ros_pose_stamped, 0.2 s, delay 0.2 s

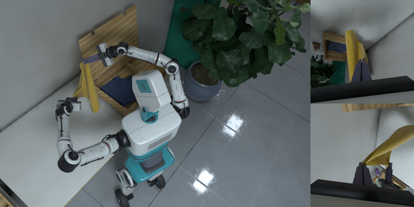R 535 181 1382, 46 72 -52, -71 -5 -70, 3. L 458 301 1174, 64 -47 -61, 56 83 -4, 3. Base. Camera -505 532 2528, 42 -40 -82, -54 -83 13
right_pose: {position: {x: 0.5346, y: 0.1805, z: 1.3815}, orientation: {x: -0.725, y: 0.485, z: 0.010, w: 0.489}}
right_gripper: {position: 0.0027}
left_pose: {position: {x: 0.4575, y: 0.3006, z: 1.1743}, orientation: {x: 0.256, y: 0.859, z: -0.146, w: 0.419}}
left_gripper: {position: 0.0027}
base: {forward: 0.0000, left: 0.0000, turn_left: 0.000}

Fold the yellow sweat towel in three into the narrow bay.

right_pose: {position: {x: 0.5214, y: 0.1767, z: 1.3750}, orientation: {x: -0.739, y: 0.481, z: 0.045, w: 0.470}}
right_gripper: {position: 0.0001}
left_pose: {position: {x: 0.4257, y: 0.3344, z: 1.2012}, orientation: {x: 0.302, y: 0.843, z: -0.163, w: 0.415}}
left_gripper: {position: 0.0001}
base: {forward: -0.0002, left: 0.0001, turn_left: 0.000}
